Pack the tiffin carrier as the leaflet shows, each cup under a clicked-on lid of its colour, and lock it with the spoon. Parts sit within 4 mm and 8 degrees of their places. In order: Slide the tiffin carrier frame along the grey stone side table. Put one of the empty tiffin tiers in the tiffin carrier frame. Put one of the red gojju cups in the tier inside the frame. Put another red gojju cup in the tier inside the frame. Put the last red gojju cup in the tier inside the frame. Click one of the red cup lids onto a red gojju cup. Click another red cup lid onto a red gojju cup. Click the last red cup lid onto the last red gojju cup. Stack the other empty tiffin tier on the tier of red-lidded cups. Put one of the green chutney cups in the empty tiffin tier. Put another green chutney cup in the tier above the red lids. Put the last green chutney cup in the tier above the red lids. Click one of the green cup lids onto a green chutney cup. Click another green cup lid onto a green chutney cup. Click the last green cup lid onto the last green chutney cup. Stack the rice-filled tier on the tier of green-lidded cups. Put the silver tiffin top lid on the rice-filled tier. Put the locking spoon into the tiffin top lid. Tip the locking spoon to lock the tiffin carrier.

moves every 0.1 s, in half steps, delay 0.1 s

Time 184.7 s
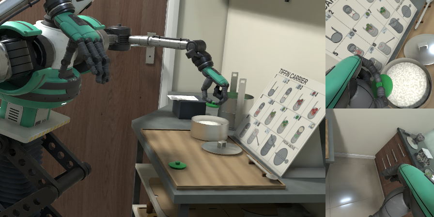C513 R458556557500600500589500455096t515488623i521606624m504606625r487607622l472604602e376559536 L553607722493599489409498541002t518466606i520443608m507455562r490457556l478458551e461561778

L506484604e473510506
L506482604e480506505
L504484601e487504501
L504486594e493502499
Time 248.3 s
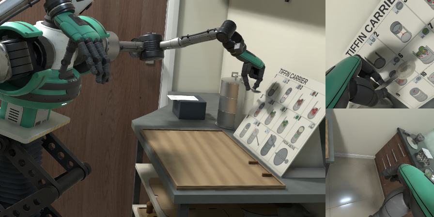C513 R458556557500600500589500454096t515488623i521606624m504606625r487607622l472604602e376559536 L584587715504598519401506488000t515464624i517444626m507455563r490457556l478458551e493564755

L495500544
L494500551
L494498556
L494498558
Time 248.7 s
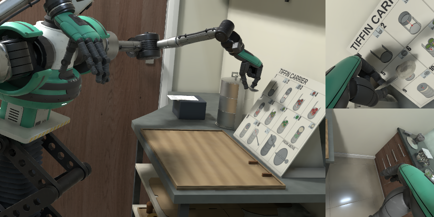C513 R458556557500600500589500455096t515488623i521606624m504606625r487607622l472604602e376559536 L583587724504598519401506488000t516464624i517444626m507455563r490457556l478458551e489564760

L494500556502500499500
L495500549504500500500
L495500537507500501500
L498502529510500501500
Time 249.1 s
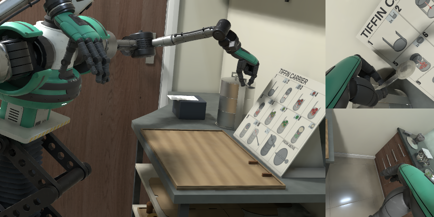C513 R458556557500600500589500455096t515488623i521606624m504606625r487607622l472604602e376559536 L582587735504598520401507488000t516464624i517444626m507455563r490457556l478458551e484564765

L498504524512500500500
L498504522512500500500t502493498i501507498
L498502513509500500500t500497499i500502499
L498500505504500500500t500501500i500499500
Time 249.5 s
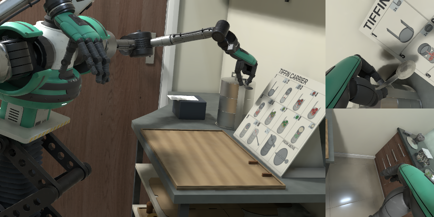C513 R458556557500600500589500454096t515488623i521606624m504606625r487607622l472604602e376559536 L581588741504596528401507489000t516464624i517444626m507455563r490457556l478458551e482564766

Lt500501500i500499500
Lt500502500i500498500
Lt500503500i500498500
Lt500506500i499494500m500500502r500501501l500501501
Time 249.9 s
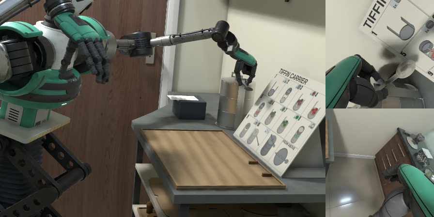C513 R458556557500600500589500454096t515488623i521606624m504606625r487607622l472604602e376559536 L581588742504595529401508489003t516466624i516441626m507455563r490457556l478458551e482564766

Li499494500r500501502
Lm500501507r500502506l500501504
Lm500501504r500501504
Lt499500500m499501507r500501507l501501506
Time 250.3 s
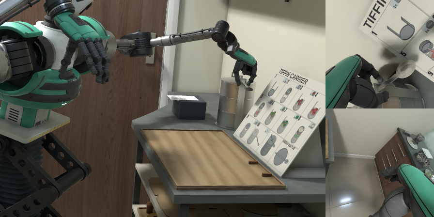C513 R458556557500600500589500455096t515488623i521606624m504606625r487607622l472604602e376559536 L581588742504596529401508489011t516471624i516435626m507456567r490459560l478460553e482564766

Lm499500505r500501505l501500503
Lm500500505l500500503
Lr500500502l500500502
hold
L500496500
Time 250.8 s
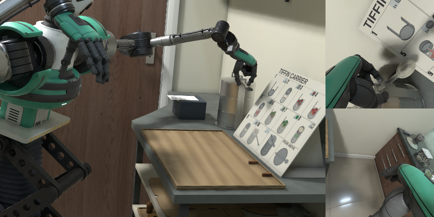C513 R458556557500600500589500455096t515488623i521606624m504606625r487607622l472604602e376559536 L581588742504596529401508489011t515471624i516435626m506457574r490460566l478460558e482564766

L500476500
L498458505498500501500l501501501e503484498
L496460525496502500500
L494470551490502499500
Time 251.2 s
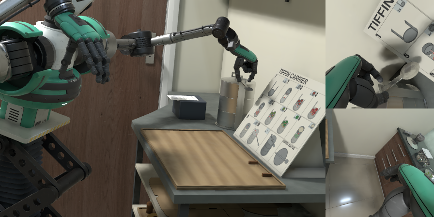C513 R458556557500600500589500454096t515488623i521606624m504606625r487607622l472604602e376559535 L581584742504596529401507489011t515471624i516435626m507456574r490460566l478461559e483562766

L492484571487502498500
L489494579486502499500
L491496574486502499500
L494498563488502500500
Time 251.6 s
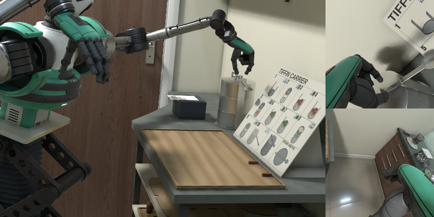C513 R458556557500600500589500455096t515488623i521606624m504606625r487607622l472604602e376559535 L580580756505598521401507490011t515471624i516435626m507456574r490460566l479461560e477560770

L497508543493502499500
L498518524
L499524510497500499500
L498522501
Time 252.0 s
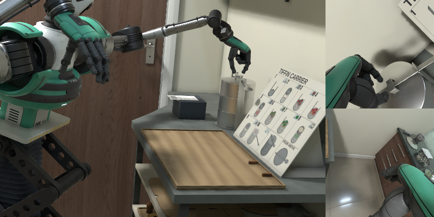C513 R458556557500600500589500454096t515488623i521606624m504606625r487607622l472604602e376559535 L579582765505599515401507491011t515471624i515435626m507456574r490460566l479461560e472560773

L499514498500500500500
hold
hold
Lt500497500i500504500
Lt500495500i500506500
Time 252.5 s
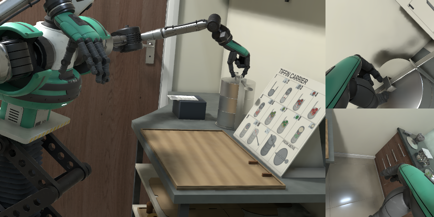C513 R458556557500600500589500454096t515488623i521606624m504606625r487607622l472604602e376559535 L579585765505599514401507491011t515471624i516435626m507456574r490460566l479461560e471560773

Lt500495500i500506500
Lt500495500i500507500
Lt500495500i501507500
Lt500495500i501507500
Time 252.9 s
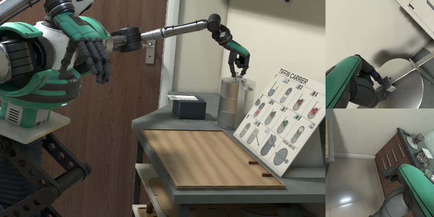C513 R458556557500600500589500455096t515488623i521606624m504606625r487607622l472604602e376559535 L579585765505599514401507491002t515466625i516441626m507456574r490460566l479461560e471560773

Lt501498499i501505498
Lt501493498i502508497m500500499r500500498l500499498
Lt501490496i502510496m500500497r500500497l501500497
Li501509497
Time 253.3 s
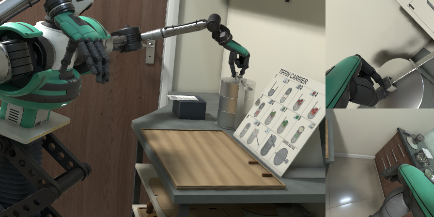C513 R458556557500600500589500455096t515488623i521606624m504606625r487607622l472604602e376559535 L579585766505599514401507491000t515466625i516444626m507456574r490460566l479461560e471560773

Li501510497m500500497r500500497l501500497
Lt500494498i501507498m500500497r500500497
Lt500495499i501506498m500500497l500500498
Lm500500497r500499498l500499499
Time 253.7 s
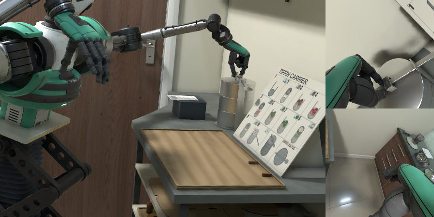C513 R458556557500600500589500455096t515488623i521606624m504606625r487607622l472604602e376559535 L579585765505599514401507491000t515465624i516444626m507456570r490460562l480461556e471560773

L500500500t501494499
L499504507
L502508515
L502508520
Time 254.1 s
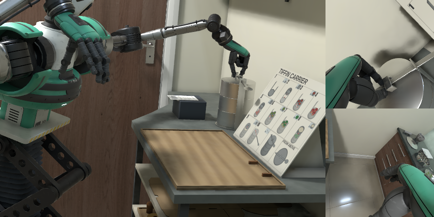C513 R458556557500600500589500454096t515488623i521606624m504606625r487607622l472604602e376559535 L579585766505599514401507491000t515465625i516444626m507456567r491459560l479460555e471561774

L499506519
L496502518
L498502517m500500501
L498502517t500494498
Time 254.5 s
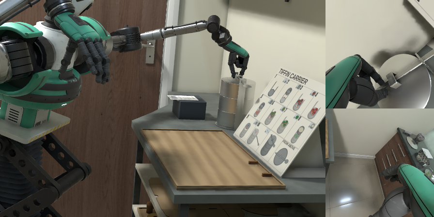C513 R458556557500600500589500454096t515488623i521606624m504606625r487607622l472604602e376559535 L579586770505599514401507491000t515465625i516444626m507456567r491459560l479460555e470560774

L499502519
L498502522t499493498i501508498m500500499l500500499
L498502522t498492497i501509497m500500498r499499498
L498502522t499491497m500500497l500499498
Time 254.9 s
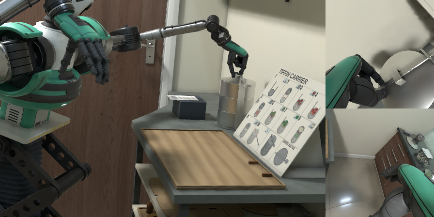C513 R458557557500600501589500454096t515488623i521606624m504606625r487607622l472604602e376559535 L579586773505599514401507491000t517465625i516444626m507456568r491459560l479460554e470560774

L499502519t499493498i501507498m500500498
L499502514t499497500i500502500m500500501r500500501l500500501
Lt500501500i500499500
Li500499500r501501501
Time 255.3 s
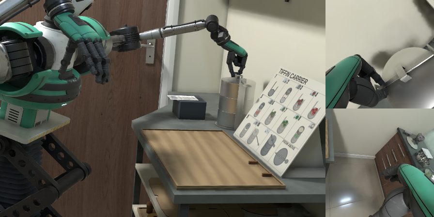C513 R458557557500600501589500454096t515488623i521606624m504606625r487607622l472604602e376559535 L578586776505599514401507491000t517465625i516444626m507456565r490458559l478459553e469560774

Lt500503500i500498500
Lt499503500
Lt498507500i499493499m500500501r500500501
Lt497513500i499490499m500501503r500500502l500500502
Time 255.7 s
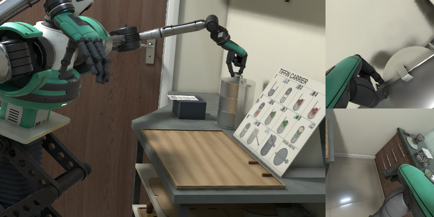C513 R458556557500600500589500455096t515488623i521606624m504606625r487607622l472604602e376559535 L578586776505599514401507491002t518466624i516441627m507456567r491459560l478459554e469560774

Lt497514500m500500505r499500502
Lt498513500i500495500m499500505r499500502
Lt498509500i500499500m499500502r499500502l500500502
Lm500500502r500500502
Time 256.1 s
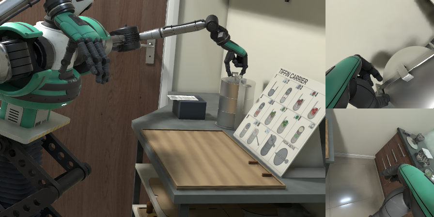C513 R458556557500600500589500455096t515488623i521606624m504606625r487607622l472604602e376559535 L578586777505599514401507491019t515478624i515432626m506457572r490459562l478460556e469560774

Lr500500502
Lt500502501r500500502l500500501
Lt500501501
Lt500500501
Lt501500501r500501501l501501501
